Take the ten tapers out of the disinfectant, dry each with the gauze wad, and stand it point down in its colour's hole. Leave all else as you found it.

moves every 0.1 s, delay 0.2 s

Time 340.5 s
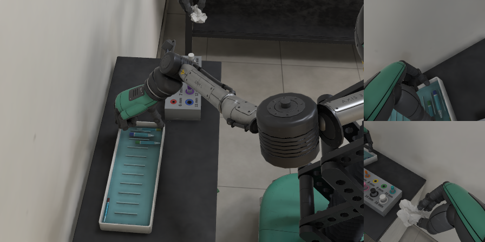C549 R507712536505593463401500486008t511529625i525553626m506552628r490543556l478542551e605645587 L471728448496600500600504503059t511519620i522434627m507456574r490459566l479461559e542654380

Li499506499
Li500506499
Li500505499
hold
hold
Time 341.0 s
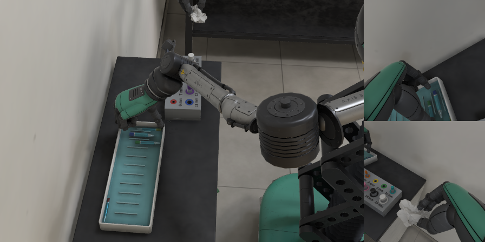C549 R507712536505593463401500486008t511529625i525553626m506552628r490543556l478542551e605645587 L471728448496600500600504503055t511519620i521443626m507456574r490459566l479461559e542654380

L499502499500499501500
L497506499500499502500
L496509498500499503500
L496511498501499503500
L497510498501499503500
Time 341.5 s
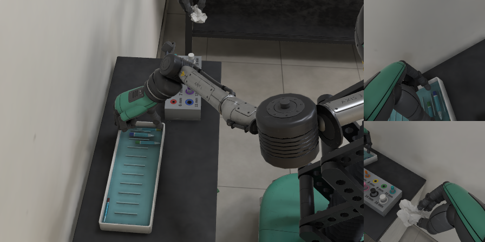C549 R507712536505593463401500486008t511529625i525553626m506552628r490543556l478542551e605645587 L470729448495600500600505504054t511519620i521445626m507456574r490459566l479461559e542655380

L499508499
L500505499
L500504500
L500502500
hold
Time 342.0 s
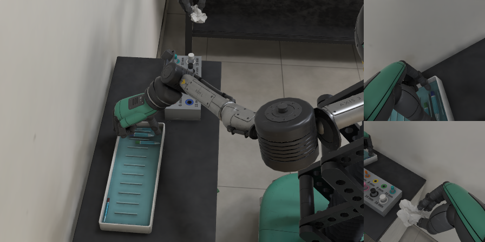C549 R507712536505593463401500486008t511529625i525553626m506552628r490543556l478542551e605645587 L469734448492600501600508505054t511519620i521445626m507456574r490459566l479461559e542657381

hold
hold
L500500500
L501502500
L501503500500501500500
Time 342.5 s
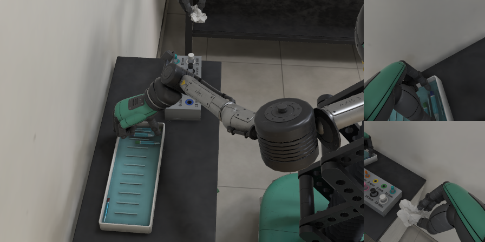C549 R507712536505593463401500486008t511529625i525553626m506552628r490543556l478542551e605645587 L469734448492600501600508505054t511519620i521445626m507456574r490459566l479461559e542658381

L501503500e499498501
L500503500
L500502501
L501502500
L501502500i499500500
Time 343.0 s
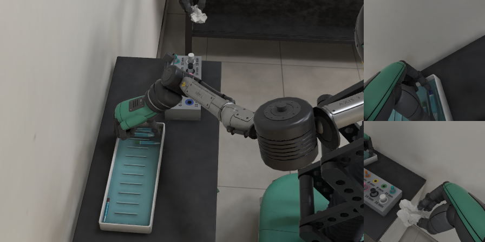C549 R507712536505593463401500486008t511529625i525553626m506552628r490543556l478542551e605645587 L469736448492600501600508504054t511519620i521445626m507456574r490459566l479461559e542658381

L501502500i499499500
L501501500
Li501500500
hold
hold
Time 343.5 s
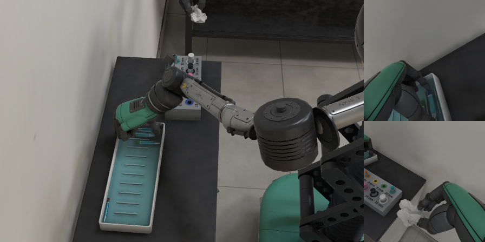C549 R507712536505593463401500486008t511529625i525553626m506552628r490543556l478542551e605645587 L469737448492600501600508504054t511519620i520444626m507456574r490459566l479461559e542658381

L500501500
hold
hold
hold
Li500506498
